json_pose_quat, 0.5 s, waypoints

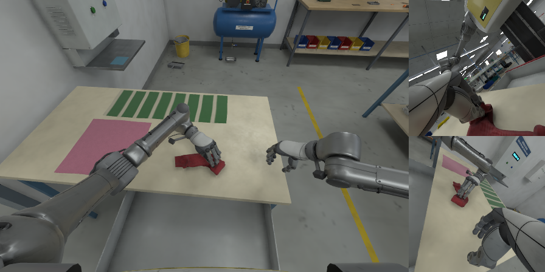R 465 -287 924, 0 1 -100, 70 71 1, 40, tips 14 22 135, 25 79 135, 7 78 135, -11 79 131. L 510 -40 864, -40 -45 -80, 54 59 -60, 0, tips 16 -39 135, 25 -53 135, 7 -54 137, -11 -52 131. Base. Head 0 50. Camera 132 -2 1506, 64 0 -77, 0 -100 0
{"right": {"position": [0.465, -0.287, 0.924], "rotation": [0.000, -0.378, -0.926, -0.003], "gripper": 0.040, "thumb": [0.014, 0.022, 0.135], "index": [0.025, 0.079, 0.135], "middle": [0.007, 0.078, 0.135], "ring": [-0.011, 0.079, 0.131]}, "left": {"position": [0.510, -0.040, 0.864], "rotation": [0.112, -0.342, -0.884, 0.298], "gripper": 0.000, "thumb": [0.016, -0.039, 0.135], "index": [0.025, -0.053, 0.135], "middle": [0.007, -0.054, 0.137], "ring": [-0.011, -0.052, 0.131]}, "base": [0.000, 0.000, 0.000], "head": [-0.001, 0.877]}

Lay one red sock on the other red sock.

{"right": {"position": [0.464, -0.287, 0.924], "index": [0.025, 0.078, 0.136], "middle": [0.007, 0.078, 0.136]}, "left": {"position": [0.512, -0.038, 0.862], "rotation": [0.117, -0.340, -0.879, 0.312], "thumb": [0.018, -0.057, 0.129], "index": [0.023, -0.045, 0.132], "middle": [0.006, -0.047, 0.133]}}
